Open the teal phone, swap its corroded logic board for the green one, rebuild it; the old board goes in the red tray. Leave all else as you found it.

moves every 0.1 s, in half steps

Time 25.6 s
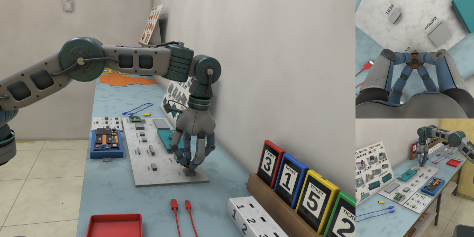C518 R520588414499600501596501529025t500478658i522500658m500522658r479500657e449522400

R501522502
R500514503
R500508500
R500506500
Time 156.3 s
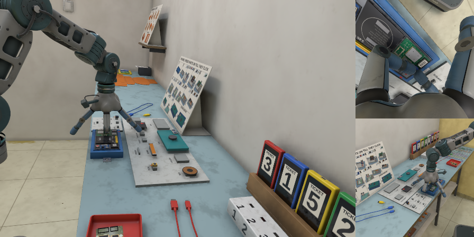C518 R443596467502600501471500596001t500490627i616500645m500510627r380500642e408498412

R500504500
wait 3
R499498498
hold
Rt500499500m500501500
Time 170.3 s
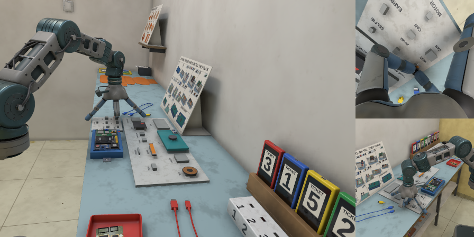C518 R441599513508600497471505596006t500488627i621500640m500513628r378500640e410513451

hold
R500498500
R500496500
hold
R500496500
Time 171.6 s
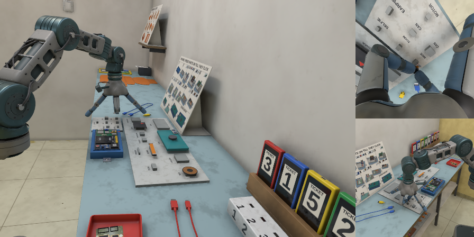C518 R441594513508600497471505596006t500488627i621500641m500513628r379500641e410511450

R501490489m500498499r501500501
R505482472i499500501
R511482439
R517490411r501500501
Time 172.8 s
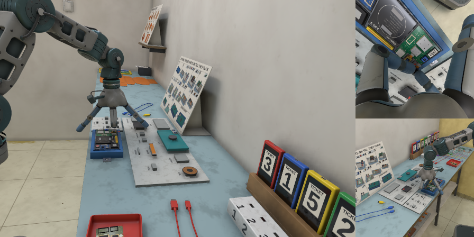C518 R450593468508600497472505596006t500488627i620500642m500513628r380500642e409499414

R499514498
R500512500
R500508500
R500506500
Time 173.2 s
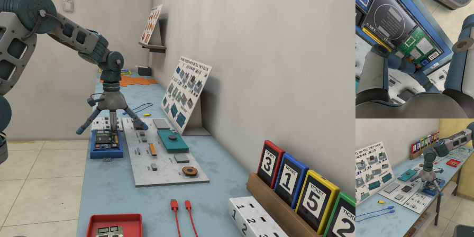C518 R450595468508600497472505596006t500488627i620500642m500513628r380500642e409499415

R500504500
R501504502
hold
R500504500
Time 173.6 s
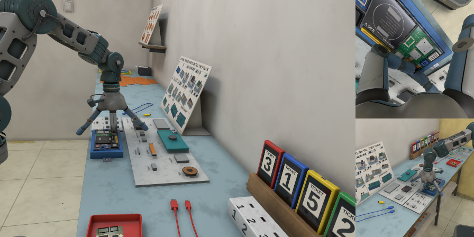C518 R450596468508600497472505596006t500488628i620500642m500513628r380500642e409500415

R500506500
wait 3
R502502499
R502500499m500499500
Rt500501500
Rt500499500m500501500
Rt500498500m500502500
hold
R500500500
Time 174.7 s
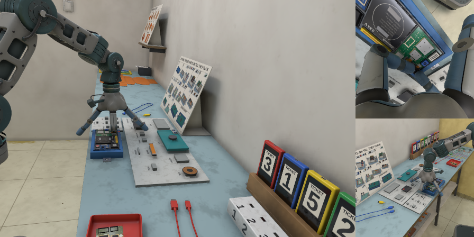C518 R450596468508600497472505596008t500487627i620500642m500514627r380500642e409500415

R500498500
R500496500
R503492500500502500500
R512482495500516500500t500499500i502500498r498500498
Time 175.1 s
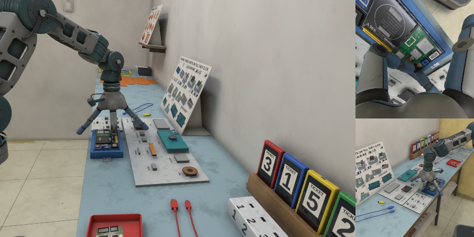C518 R450595468508600497474505596010t500486628i620500642m500515628r380500642e409499415

R525476490501532502500i503500497r497500497
R538482484503548503500i504500497
R547494479503560503500r498500498
R550500479501564502500i502500498r498500498
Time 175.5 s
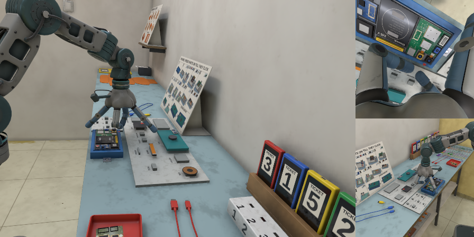C518 R459592464505600496511504599010t500485628i623500639m500515628r377500639e413500414

R552500478501564502500
R552500478503564503500
R552500478504566502500
R552500478503566500500e528516493
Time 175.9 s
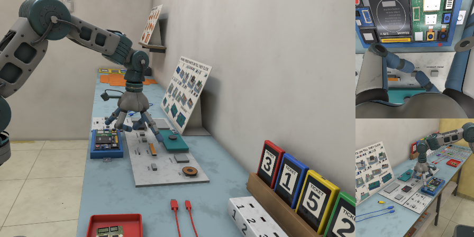C518 R470592459501600496556503583010t500485628i624500638m500515628r376500638e419502415

R552500478503566500500e529518491
R550500476504564499500
R552500478504564499500
R546502480504560499500
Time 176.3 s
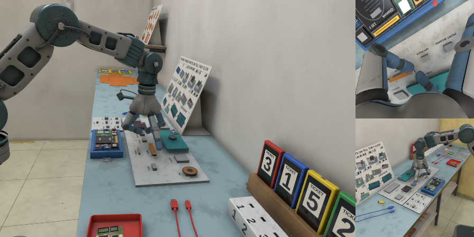C518 R481592455500600498588501547010t500485627i624500638m500515628r376500638e426505413

R540504482504552499500
R528506487502536499500
R519508492502522499500
R509506498502510499500
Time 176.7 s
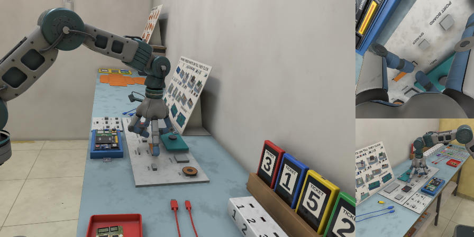C518 R486593453500600500597500524010t500485627i624500638m500515628r376500638e429507413

hold
R500500500500500500500
hold
R500502500
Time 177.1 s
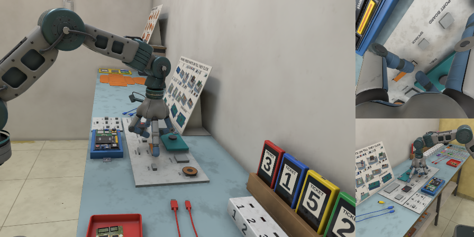C518 R486593452500600500597500524010t500485627i624500638m500515628r376500638e430507413

R502510499500496500500
R502520499
R502522499500496500500
R500518500
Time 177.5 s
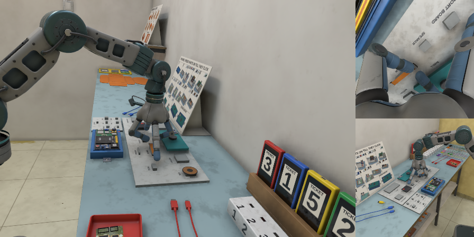C518 R487597452500600500597500526010t500485628i624500638m500515628r376500638e430508413

R500514500
R500510500
R500506500
R500504500
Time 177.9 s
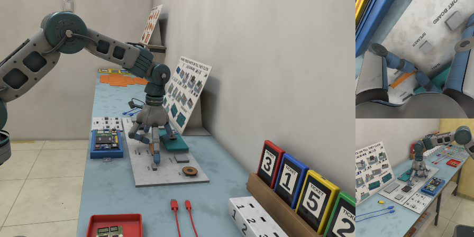C518 R487599452500600500596500526010t500485627i624500638m500515628r376500638e431509413

hold
hold
Rt500505500m500495500
hold
Rt500505500m500495500
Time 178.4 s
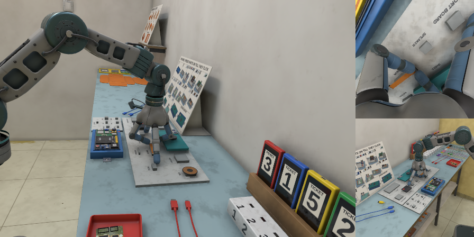C518 R487599452500600500596500526006t500488628i624500638m500513628r376500638e431509413

Rt500501499m500499499r501500501
Ri499500501m500499497r502500502
Rt500500498r503500503
hold
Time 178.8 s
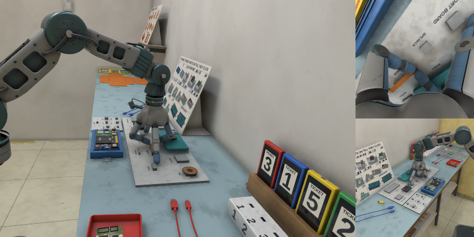C518 R487599452500600500596500526006t500488628i623500639m500513628r377500639e431509413

hold
hold
hold
hold
R500498500
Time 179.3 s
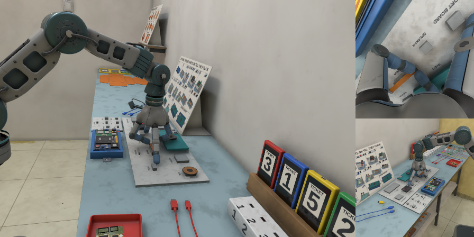C518 R487599452500600500596500526006t500488628i623500639m500513627r378500640e431509414

hold
R500496500
R500496500
R500492500
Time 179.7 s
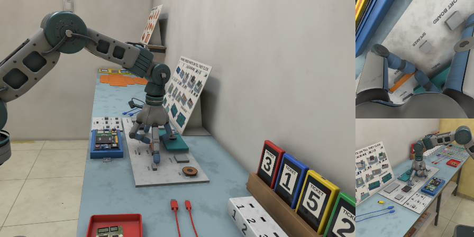C518 R487599452500600500596500526006t500488628i623500639m500513627r379500641e431509413

R500490500
R500484500
R500480500
R500486500
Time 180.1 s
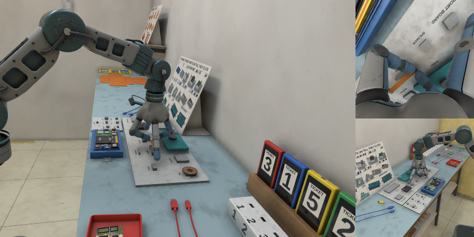C518 R487595452500600500596500526006t500488628i623500639m500513627r379500641e430508413

hold
hold
R492488499i499500501m500499500
R477478501
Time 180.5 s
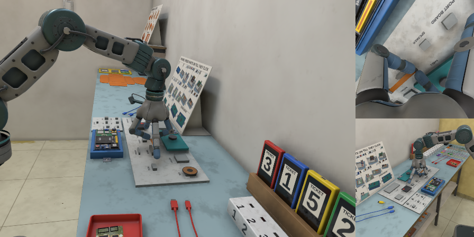C518 R486594452500600500596500526006t500488628i623500639m500513627r379500641e429507413

R449480504497500500500
R420488507m500499499
R394494507496498498500
R381496508494498499500e431472477
